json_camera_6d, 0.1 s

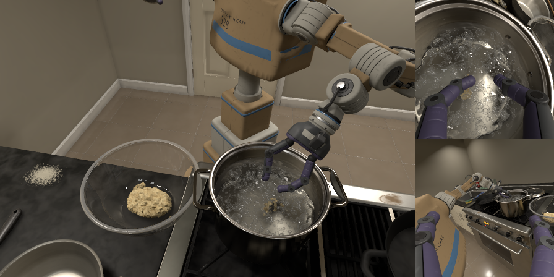R -97 -483 894, 59 60 -54, -77 61 -18, 126, tips 0 -74 146, 0 74 147. L 149 95 615, -58 79 22, -80 -60 6, 25, tips 0 21 146, 0 -21 146. Camera 680, -1 -73 -68
{"right": {"position": [-0.097, -0.483, 0.894], "rotation": [-0.226, -0.526, -0.820, -0.774, 0.608, -0.176], "gripper": 0.126, "thumb": [0.000, -0.074, 0.146], "index": [0.000, 0.074, 0.147]}, "left": {"position": [0.149, 0.095, 0.615], "rotation": [-0.179, 0.141, -0.974, -0.797, -0.601, 0.060], "gripper": 0.025, "thumb": [0.000, 0.021, 0.146], "index": [0.000, -0.021, 0.146]}}

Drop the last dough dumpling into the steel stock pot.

{"right": {"position": [-0.098, -0.483, 0.894], "rotation": [-0.226, -0.527, -0.819, -0.774, 0.608, -0.177], "gripper": 0.126, "thumb": [0.000, -0.074, 0.146], "index": [0.000, 0.074, 0.147]}, "left": {"position": [0.120, 0.069, 0.603], "rotation": [-0.172, 0.164, -0.971, -0.805, -0.592, 0.042], "gripper": 0.033, "thumb": [0.000, 0.025, 0.145], "index": [0.000, -0.025, 0.146]}}
